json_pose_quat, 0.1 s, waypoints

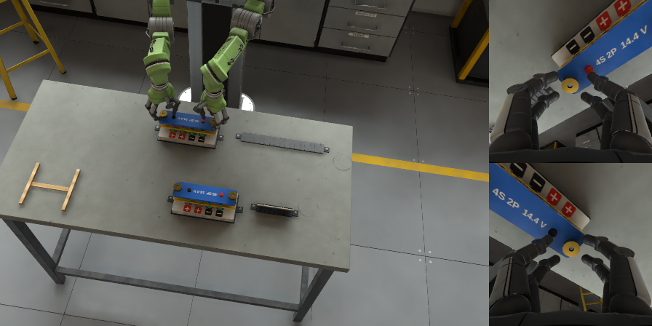R 551 -91 112, 0 0 -100, 65 -76 0, 45, tips 19 -34 148, 18 26 146, -18 26 147, -18 -26 147. L 550 99 114, 1 0 -100, -62 -78 0, 43, tips 19 33 148, 18 -26 146, -18 -26 147, -18 26 147. Base. Camera 1629 290 1548, -54 -3 -84, -15 99 6
{"right": {"position": [0.551, -0.091, 0.112], "rotation": [0.001, -0.938, -0.346, -0.001], "gripper": 0.045, "thumb": [0.019, -0.034, 0.148], "index": [0.018, 0.026, 0.146], "middle": [-0.018, 0.026, 0.147], "ring": [-0.018, -0.026, 0.147]}, "left": {"position": [0.550, 0.099, 0.114], "rotation": [0.000, -0.944, 0.330, -0.003], "gripper": 0.043, "thumb": [0.019, 0.033, 0.148], "index": [0.018, -0.026, 0.146], "middle": [-0.018, -0.026, 0.147], "ring": [-0.018, 0.026, 0.147]}, "base": [0.000, 0.000, 0.000]}

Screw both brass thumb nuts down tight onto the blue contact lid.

{"right": {"position": [0.549, -0.093, 0.114], "rotation": [0.001, -0.834, -0.552, 0.000], "gripper": 0.041, "thumb": [0.019, -0.028, 0.147], "index": [0.018, 0.027, 0.146], "ring": [-0.018, -0.026, 0.146]}, "left": {"position": [0.549, 0.100, 0.115], "rotation": [0.001, -0.994, 0.105, -0.002], "gripper": 0.037, "thumb": [0.019, 0.026, 0.147], "middle": [-0.018, -0.027, 0.147]}}
